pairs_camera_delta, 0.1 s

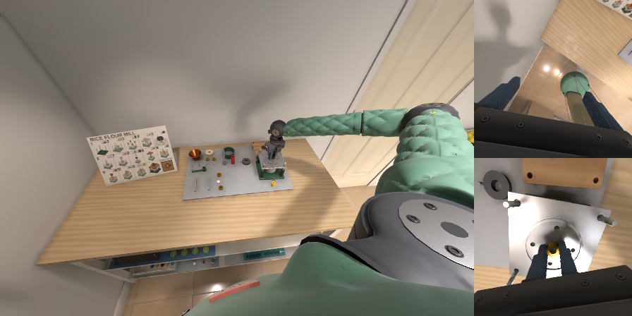R 213 -5 966, -1 70 71, 90 -31 32, 20. L -732 21 229, 0 71 71, 90 -31 31, 110. Base. Head -26 45. Camera 812, 0 -71 -71

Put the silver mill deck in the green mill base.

R: position x=+0 y=+14 z=+14 grip=-20 | L: position x=+0 y=+0 z=+0 rotation rx=+0.1 ry=+0.0 rz=+0.0 | base forward=+0 left=+0 turn_left=+0.0
